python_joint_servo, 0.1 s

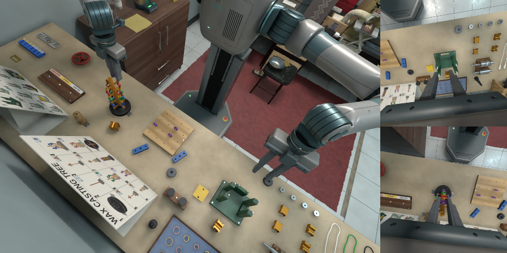R joints 101 45 -96 110 -85 87 -116, 591 -230 1060, 3 0 -100, 0 100 0, 21. L joints 107 70 -96 108 -91 86 -143, 606 454 1120, 26 0 -97, 0 100 0, 35. Torso joints 759. Base. Camera 906 287 1696, -44 -18 -88, -58 81 12
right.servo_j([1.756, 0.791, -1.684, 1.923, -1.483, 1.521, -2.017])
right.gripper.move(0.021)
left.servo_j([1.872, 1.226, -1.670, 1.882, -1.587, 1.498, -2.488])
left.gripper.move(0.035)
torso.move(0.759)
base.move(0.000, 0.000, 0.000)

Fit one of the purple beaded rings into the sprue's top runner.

right.servo_j([1.752, 0.792, -1.685, 1.925, -1.487, 1.517, -2.015])
right.gripper.move(0.000)
